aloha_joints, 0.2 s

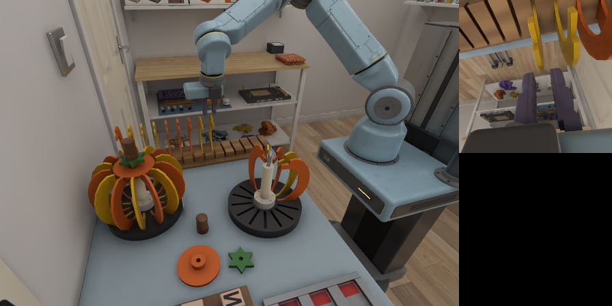R joints 51 43 58 99 -72 77 -87, 560 -150 1004, 0 -15 -99, 100 0 0, 16. Torso joints 524. Camera 705 519 1311, -24 -79 -56, -96 28 1
[0.882, 0.747, 1.011, 1.720, -1.248, 1.351, -1.521, 0.22, 0.524]

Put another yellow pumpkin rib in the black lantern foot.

[0.864, 0.779, 0.986, 1.730, -1.267, 1.311, -1.482, 0.22, 0.524]
